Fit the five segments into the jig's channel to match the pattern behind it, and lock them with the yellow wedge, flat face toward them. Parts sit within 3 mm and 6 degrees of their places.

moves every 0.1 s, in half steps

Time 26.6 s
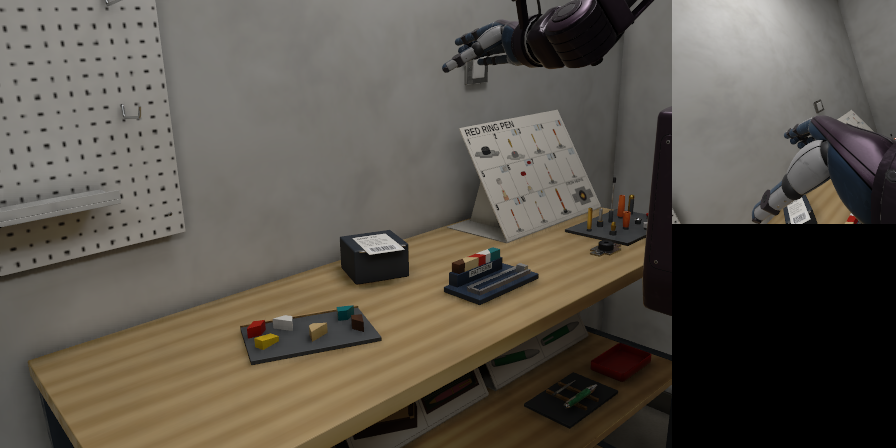C517 R544508480417534544536471589081t513490603i518589604m503590605r489590602l476588586e625466454

R498500499
Rm500499500
Ri498500500m500484499r500491501l500498501
Ri496500500m500463488r500464495l502480506
Ri496500500m501452468r502446473l505455497
Ri497500500m502463463r502455456l506448474
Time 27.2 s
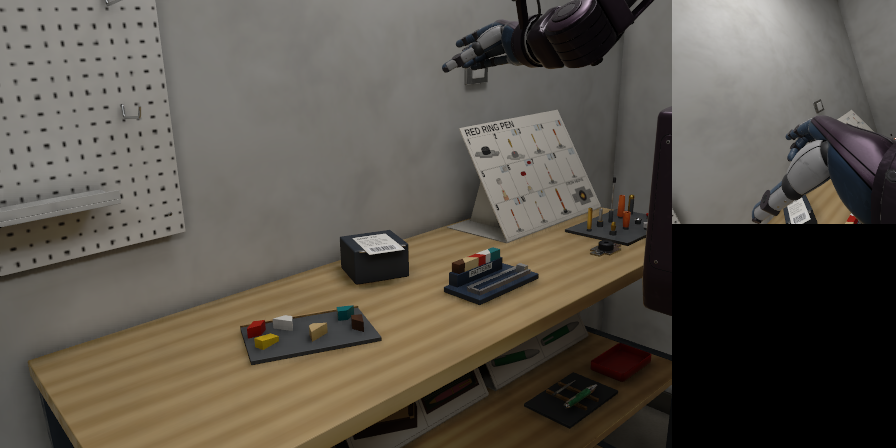C517 R544508480417534544536472589065t513490603i514589604m504545585r490544589l479555590e625466454

Rm502483472l504466460
Rr501496480l502488467
Rm500499494l500499487
Rm500500496r500500498l501500498
Rr500501496l500501498 B501501503
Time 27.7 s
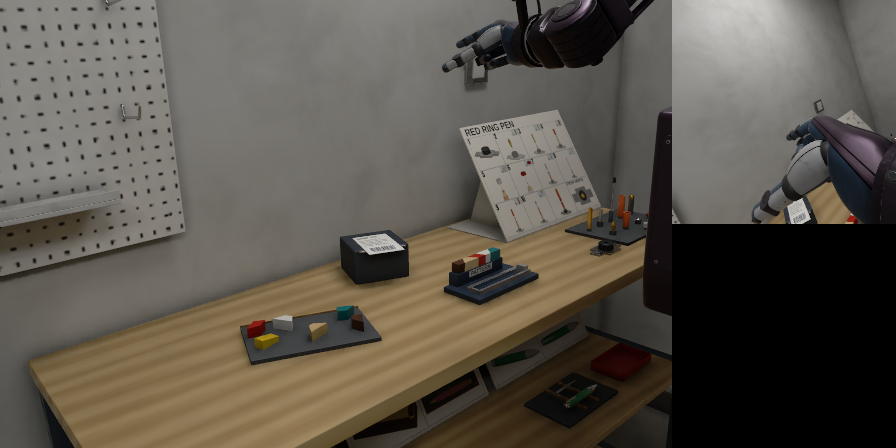C517 R544508480417534544536471589061t513489603i513589604m505536564r492533559l482532553e625466454

Rr500500498l501500499 B502503511
Rr500500498l500500499 B505505522
Rr500500499l500500499 B507508534
B509511544
B511513554
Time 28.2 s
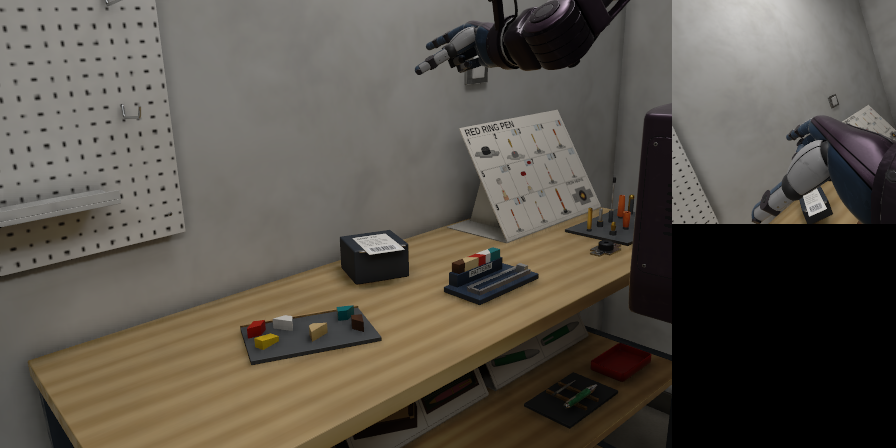C517 R530508472413534535526472592061t513489603i513589604m505537563r492533556l482533550e615466456

B513515563
B515518571
B515519576
B516520581
B516521583
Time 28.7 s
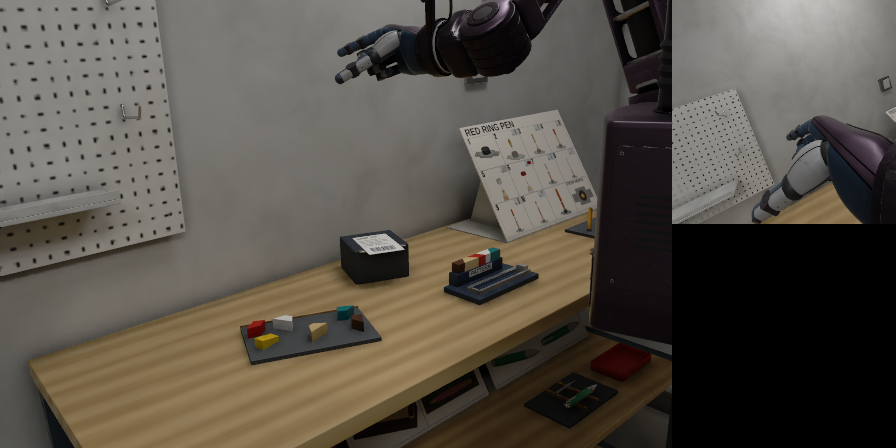C517 R500508448407534511501471596061t513489603i513589604m505537563r492533556l482533550e588466455

B517521583
B517522585
B516521583
B515520578
B515518573
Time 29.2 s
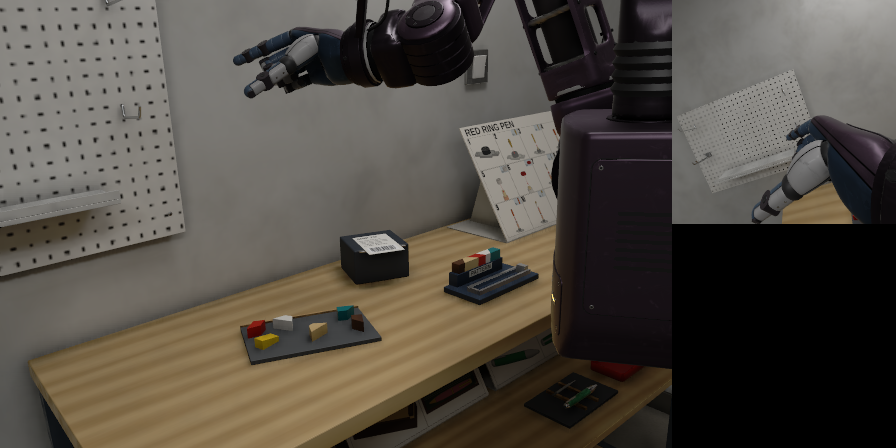C517 R475508413407534484474471592061t513489603i513589604m505537563r492533556l482533550e558466445

B513516565
B512514557
B510512549
B508509539
B505506527
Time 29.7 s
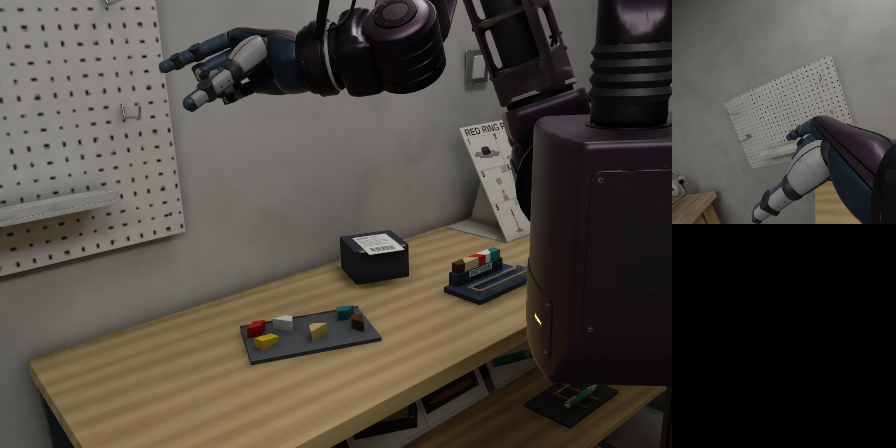C517 R465508389412534468458471586061t513489603i513589604m505537563r492533556l482533550e540466434

B503503515
hold
hold
hold
hold
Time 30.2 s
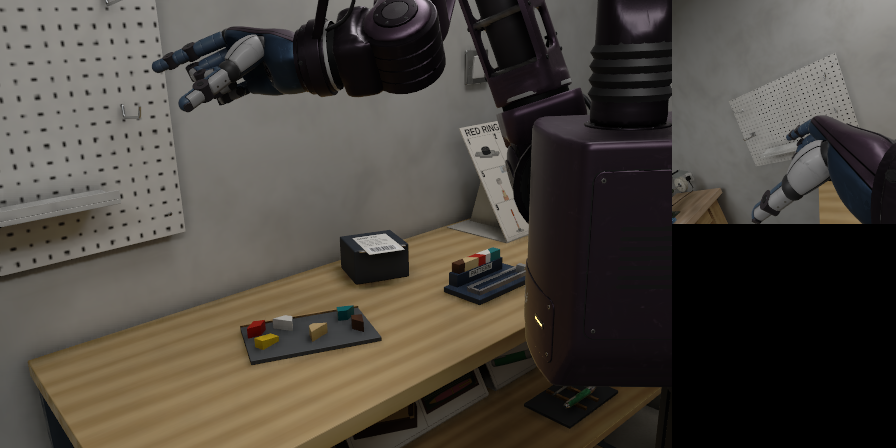C517 R465508387412534466456471585061t513489603i513589604m505537563r492533556l482533550e538466432

hold
hold
R498502499498500499500
R497508500494500495500
R496516502487502490500
R494526505481502486500
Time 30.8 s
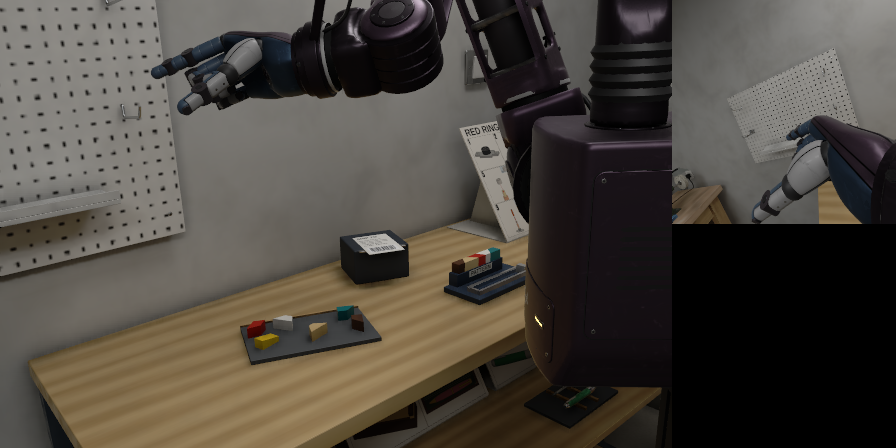C517 R465509387413535465456476586061t513489603i513589604m505537563r492533556l482533550e537467433

R491536506472504481500e466518532
R488546509462504474500e455526544
R489556512454508468500e449534552
R489564514450510463500e447540558
R491572516444514458500e445552564
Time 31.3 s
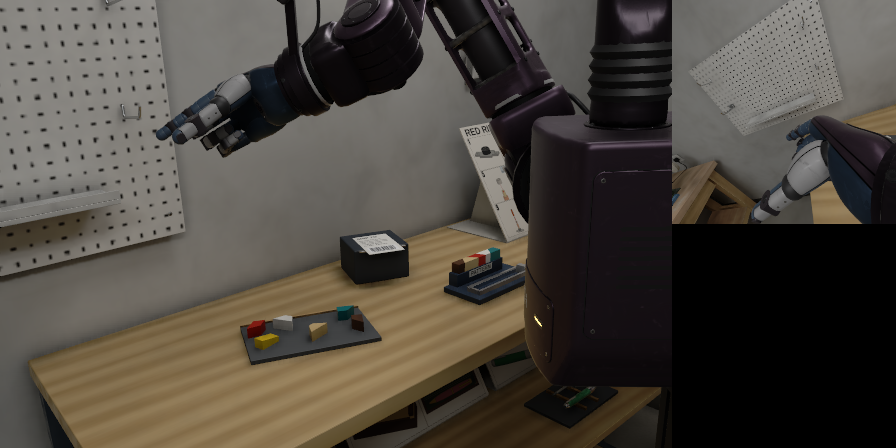C517 R463521390419541457460515590061t513489603i513589604m505537563r492533556l482533550e526474443

R494578518438518453500e444562571
R498584519431524448500e445576576
R503586520426530445500e448586579
R509590522424536441500e455598584
R514590525424542435500e464610585
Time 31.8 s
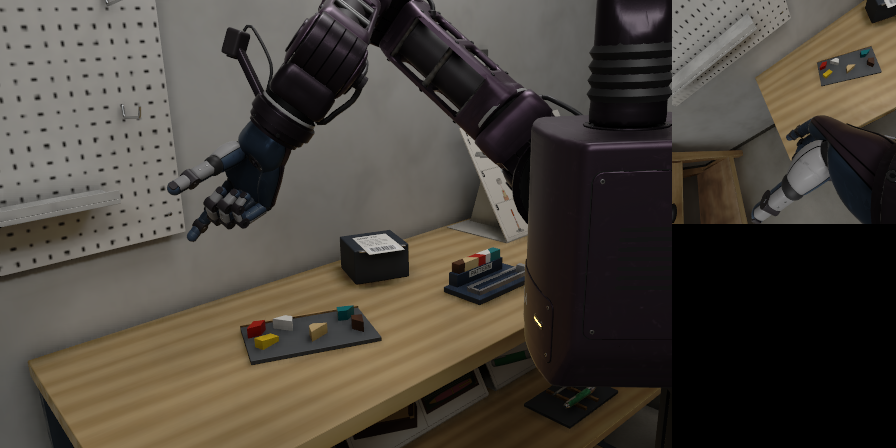C517 R463541395428546448498574568061t513489603i513589604m505537563r492533556l482533550e514492461

R518590529422550431500e478618586
R523590532421558426500e494626585
R527586538425564424500e510628580
R530582543427568420500e530628577
R532578551430574417500e549624574
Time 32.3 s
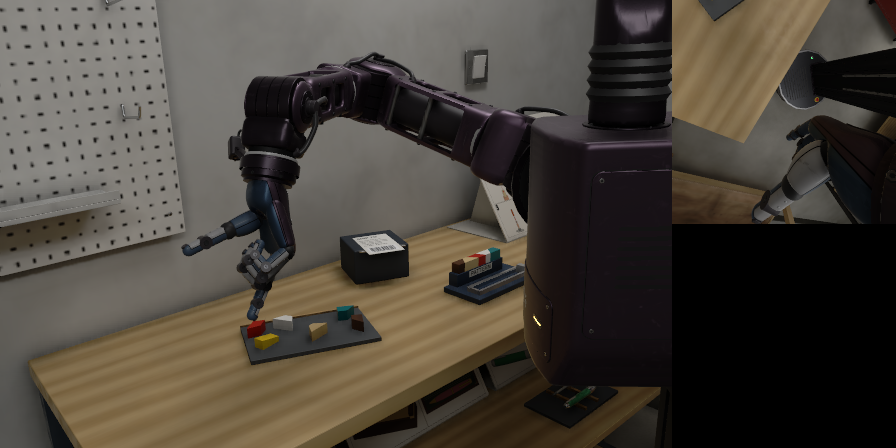C517 R468563404433555450565576497061t513489603i513589604m505537563r492533556l482533550e513522481

R534574558434578415500e568612569
R535570566439582414500
R538564573445584414500
R539560582449586414500e610568547
R540556590454586415500e617558540
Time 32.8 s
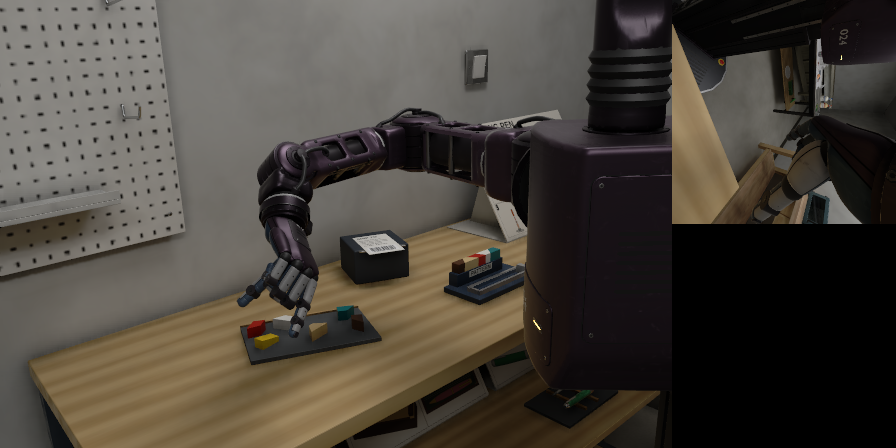C517 R477580421449576459564502423061t513489603i513589604m505537563r492533556l482533550e534543496

R542552597461586418500e617532530
R544544601466584422500e613500522
R543536602471582426500e605478516
R542530607474582428500
R542522604478578433500
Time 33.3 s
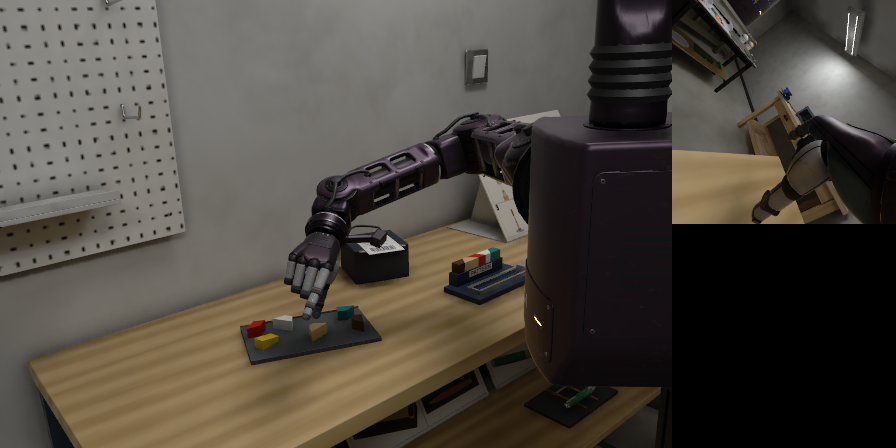C517 R489591446476589462485458411061t513489603i513589604m505537563r492533556l482533550e561544501

R542516601483574440500
R538506596488568443500
R534500591491564448500e536414489
R528494583494558455500e515402486
R523492580497558458500e500398483
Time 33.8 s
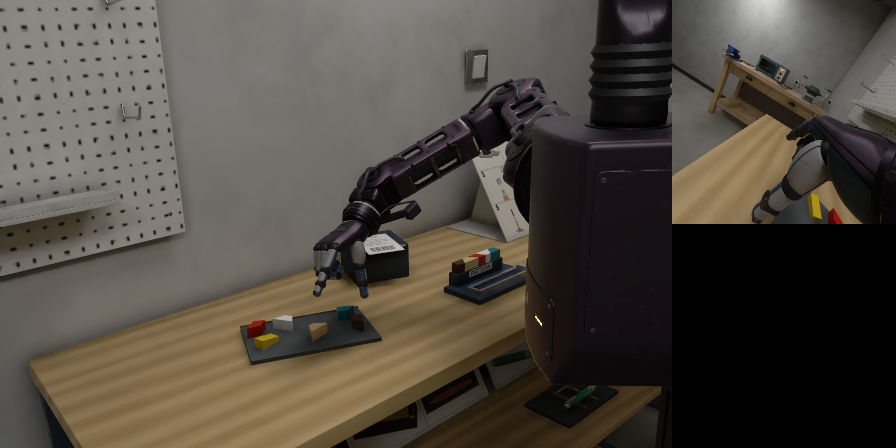C517 R498592469495591459425469442061t513489603i513589604m505537563r492533556l482533550e574528500

R516488572499554462500e496414482
R512486557500544470500e493434482
R508486549502536474500e488442483
R504486541503532480500e485452484
R500486530503526482500e485460486
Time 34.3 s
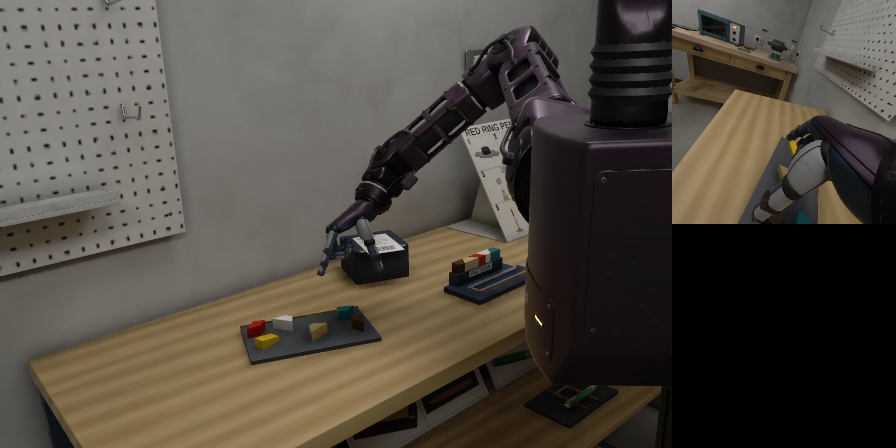C517 R501589483503591459404492475061t513489603i513589604m505537563r492533556l482533550e572511495

R499488524502522487500e486470489
R498492516503516490500e487478490
R499494512502510494500e490486493
R499496504501506496500e492494497
hold
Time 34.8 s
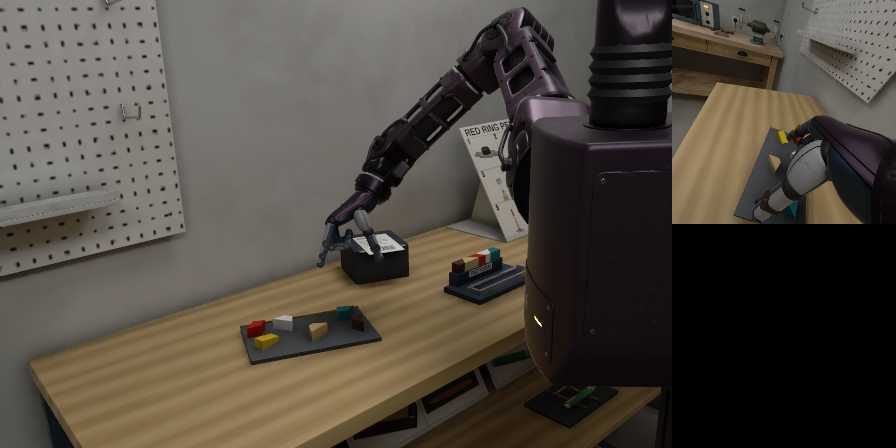C517 R501587488505591460401500487061t513489603i513589604m505537563r492533556l482533550e569505493

R500500497500500500500
R500500497
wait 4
R500500497
hold
hold
R500518497t500508501i500493501
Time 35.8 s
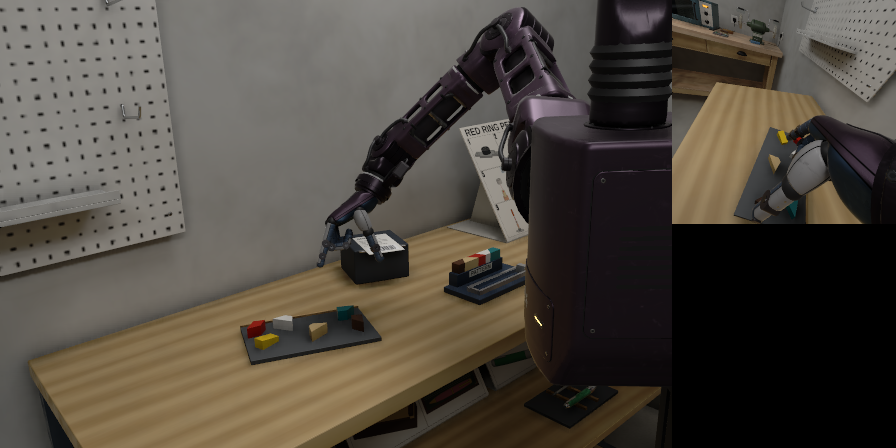C517 R501587488505591460401500487061t513489603i513589604m505537563r492533556l482533550e569505493

R500540497t500512501i500489501
R500560497t500514501i500486501
R500568497t500512500i500487500
R498566496t500512500i500487500
R499562494t500513500i500488500
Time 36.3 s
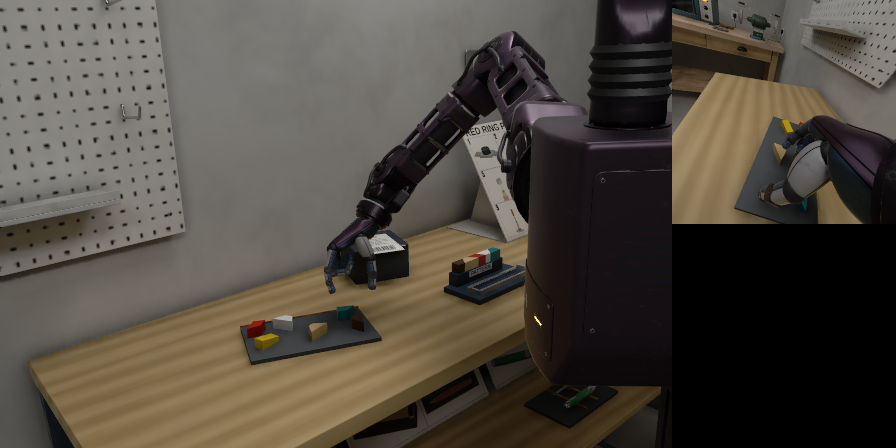C517 R501601487505591459401500487034t513507605i513570605m505537563r492533556l482533550e567515497

R500544497t500507500i500495500
R501528498t501517497i501485497m500500498r500501498l500500498
R500512497t500501500i500498500m500500499r500501500l501500500
R500504497t500501500i500497500l500500501
Ri499505501m500500501r500500501l500500501
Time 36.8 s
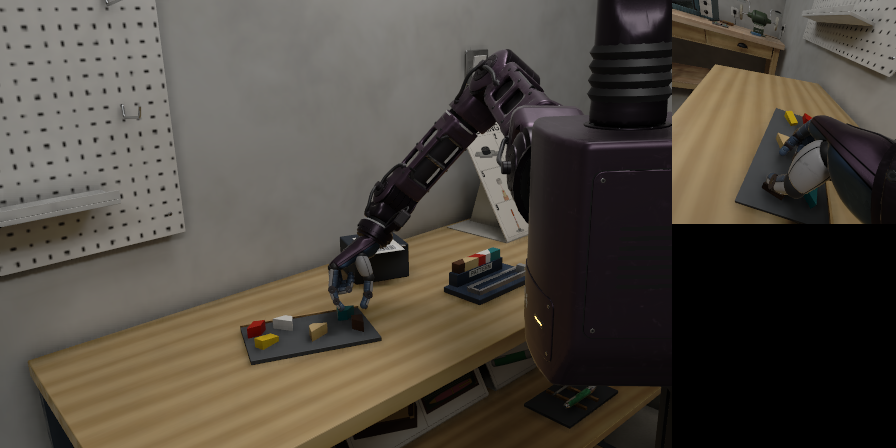C517 R501607487505591460401500487017t513518604i513559605m505537561r492534555l482533550e566521499

hold
hold
R504506508500504500500
R507516518500508500500
R509524522501510498500
R507528518501510498500
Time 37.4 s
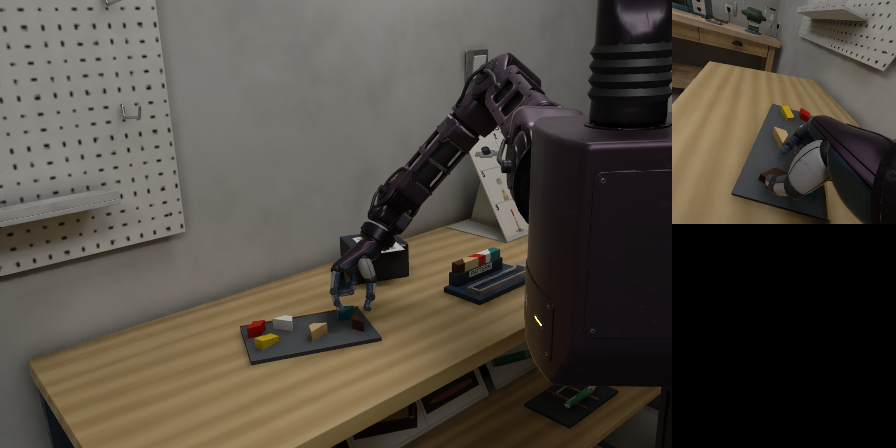C517 R502610490504591459400500491019t513518604i513562605m505537562r492534555l482533550e567522499

R504526511
R502522504
R500514500
R500508497
R500504497
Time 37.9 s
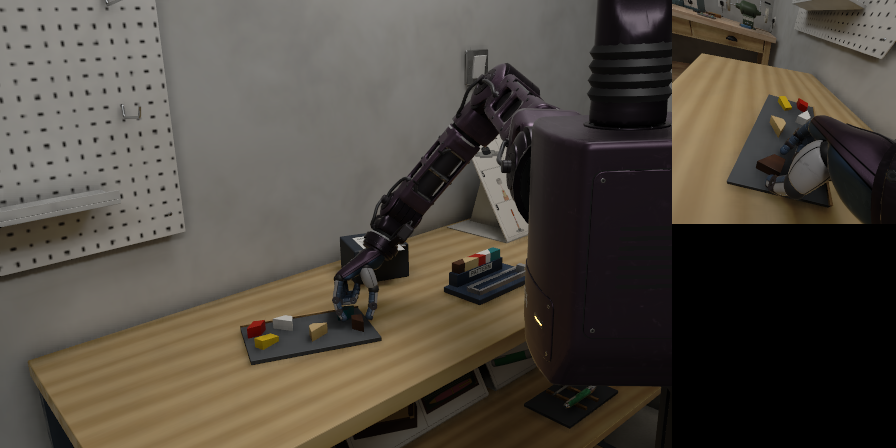C517 R503615492503591460400501494019t513518604i513562605m505537562r492534555l482533550e567526500

hold
hold
Rt500505500i500496500
hold
hold
Rt500504500i500496500
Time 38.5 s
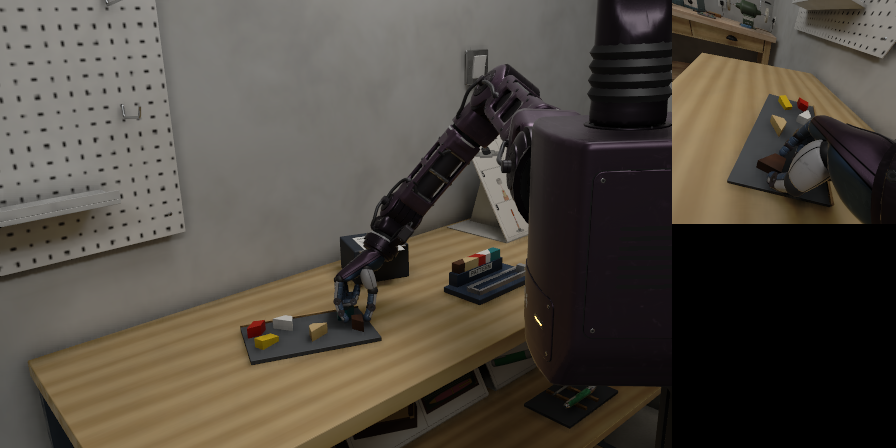C517 R503615492503591460400501494013t513522604i513558605m505537562r492534555l482533550e567526500

Rt500503500
Rt500503500i500496500
Rt500503500i500496500
Rt500503500i500496500
Rt499500500i499500500
Rt500504499i501496499m500500499r500500499l500500499
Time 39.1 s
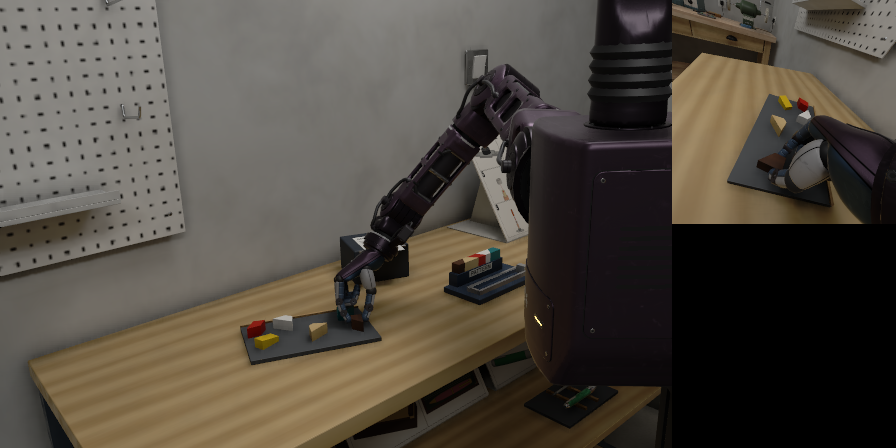C517 R503615492503591460400501494008t513525605i513554605m505537562r492534555l482533550e567526500

Rt501509497i502491497m500500497r500500497l500500498
Rt501512496i502489496l501500498
Rt501511497i501490497m500500497l501500498
Rt501511497i501489497m500500497r500500498l501501498
Rr500500498
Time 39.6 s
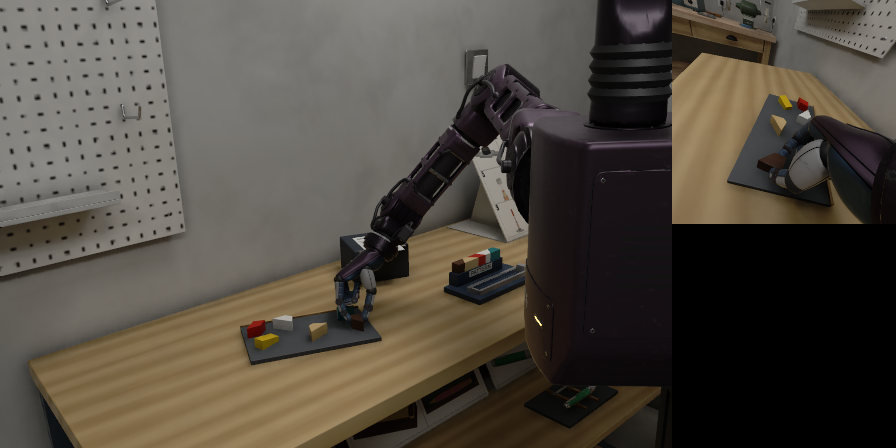C517 R503615492503591460400501494006t513527604i513553605m505537558r492534552l483533547e567526500

Rm500500497r500500498l500500498
Rr500500498l500500498
hold
R500488497m500500498r500500498l500500498
R501468498
R507448500505492504500
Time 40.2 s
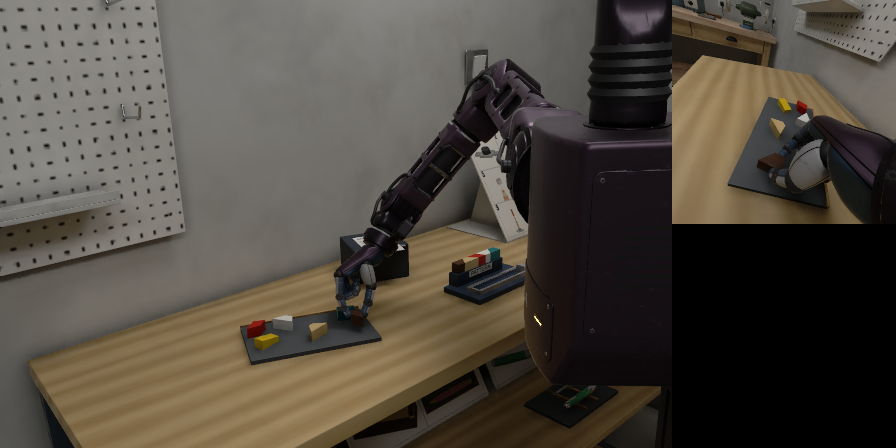C517 R503611492503592460400500493006t513526604i513553605m506537554r492534549l482533544e567524500

R520430507516480509500m500501498r500501499l500501499
R532430511526468515500
R542438514540458517500
R548454513548454519500
R548466513551452518500r499501499l500501499
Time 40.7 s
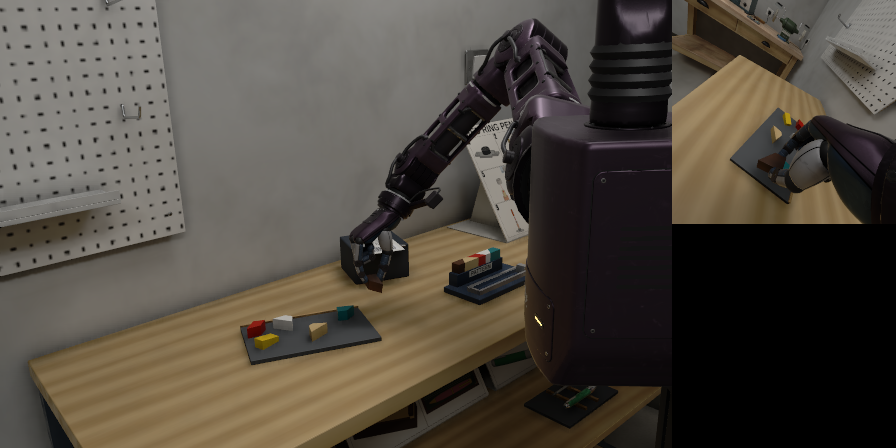C517 R512598496498599488407494463007t513526604i513553605m506538553r492535548l482534543e575510494

R548474513552450517500
R549478514552448511500
R551482518551448506500
R554486521550444500500
R558488523543442492500
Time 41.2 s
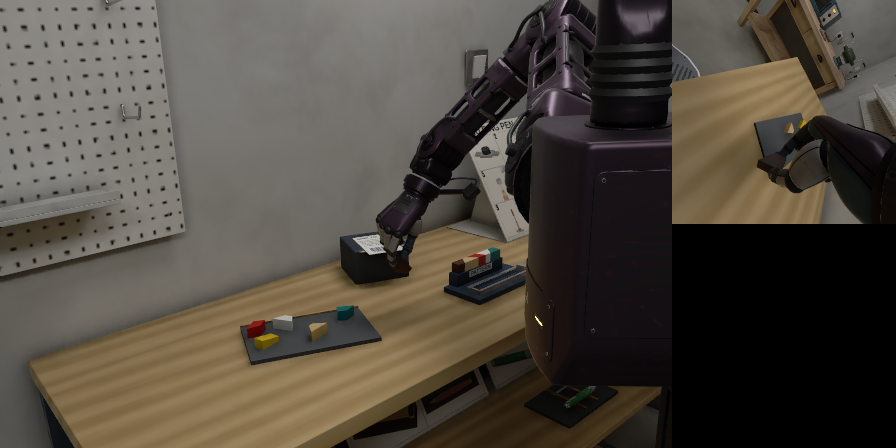C517 R523593501488596524429509430007t513526604i513553605m506538553r491536547l482535542e585502488

R561492526534438485500
R563494530522438474500e495486494
R563498530511438466500
R560500530501440458500
R557504530492442454500
